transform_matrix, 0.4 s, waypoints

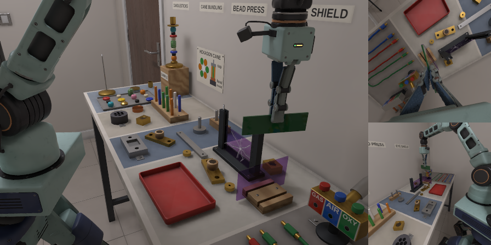R 608 -31 226, 0 0 -100, -12 99 0, 3. Base. Camera 399 -592 461, 1 91 -41, 100 -2 -1
matrix: -0.993 -0.116 0.000 0.608 -0.116 0.993 0.003 -0.031 0.000 0.003 -1.000 0.226; gripper: 0.003
base: 0.000 0.000 0.000

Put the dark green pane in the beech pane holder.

matrix: -0.910 -0.413 0.036 0.615 -0.413 0.911 0.018 -0.068 -0.040 0.002 -0.999 0.131; gripper: 0.000
